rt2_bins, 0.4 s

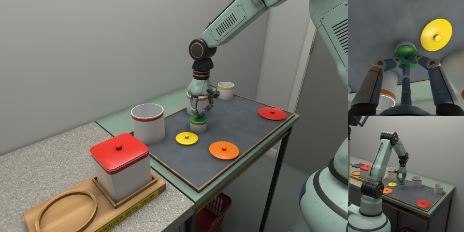R 472 89 985, 1 3 -100, 69 73 3, 10, tips 0 -11 146, 12 7 145, -12 7 145. Base. Camera -29 671 1393, 65 -59 -48, -68 -73 -3

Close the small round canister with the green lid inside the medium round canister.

0 128 125 141 128 128 128 255 128 127 128 128 128 128 127 128 129 128 128 128
